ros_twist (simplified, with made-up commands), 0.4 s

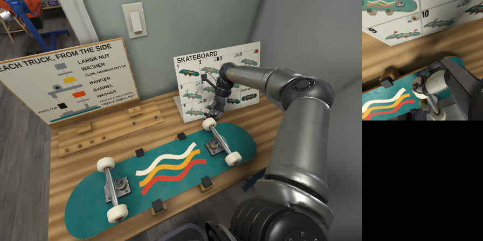R 457 -308 105, -32 82 -47, -3 -50 -86, 14, tips 12 20 104, 12 58 105, 6 36 62, -8 34 55. Base. Head -25 52. Camera 118 -35 636, 56 -26 -79, -42 -91 0

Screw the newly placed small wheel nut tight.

twist: {linear: {x: 0.000, y: -0.002, z: -0.002}, angular: {x: 0.71, y: -0.05, z: -0.01}}
gripper: {position: 0.014}
thumb: {thumb_x: 0.000, thumb_y: 0.000, thumb_z: 0.000}
index: {index_x: 0.000, index_y: 0.000, index_z: 0.000}
middle: {middle_x: 0.000, middle_y: 0.000, middle_z: 0.000}
ring: {ring_x: 0.000, ring_y: 0.000, ring_z: 0.000}
cmd_vel: {linear: {x: 0.000, y: 0.000}, angular: {z: 0.000}}
head: {pan: 0.00, tilt: 0.00}
